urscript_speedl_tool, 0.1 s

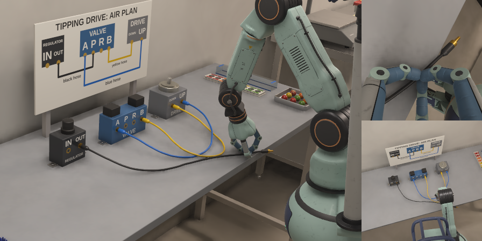R 319 914 1814, 39 90 18, 77 -21 -60, 0, tips 0 -9 134, 4 2 133, -7 5 134. Base. Camera 1769, 4 41 91, 100 -9 0

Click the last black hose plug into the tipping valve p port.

speedl(in_tool([0.001, 0.003, 0.003, 0.07, -0.07, -0.03]), a=5)
rq_move(255)
set_thumb([0.000, 0.000, 0.000])
set_index([0.009, 0.003, 0.008])
set_middle([-0.009, 0.003, 0.004])
set_base([0.000, 0.000, 0.00])
